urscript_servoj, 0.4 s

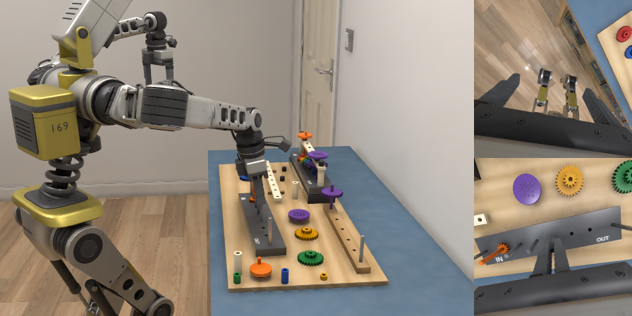R joints 60 116 -76 129 -97 66 55, 255 -473 97, 14 -11 -98, -61 -79 0, 7. L joints 114 35 -86 104 -67 102 -108, 387 116 290, 0 0 -100, 0 -100 0, 110. Torso joints 376. Base. Camera -598 -1260 610, 66 67 -33, 71 -70 -1
servoj([1.0522, 2.0197, -1.3224, 2.2450, -1.6873, 1.1556, 0.9619]) # right
rq_move(240) # right
servoj([1.9840, 0.6125, -1.5058, 1.8180, -1.1627, 1.7724, -1.8814]) # left
rq_move(0) # left
set_torso([0.376])
set_base([0.000, 0.000, 0.0000])

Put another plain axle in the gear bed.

servoj([1.0399, 2.0102, -1.3465, 2.2427, -1.7138, 1.1272, 0.9758]) # right
rq_move(255) # right
set_base([0.000, 0.000, 0.0004])
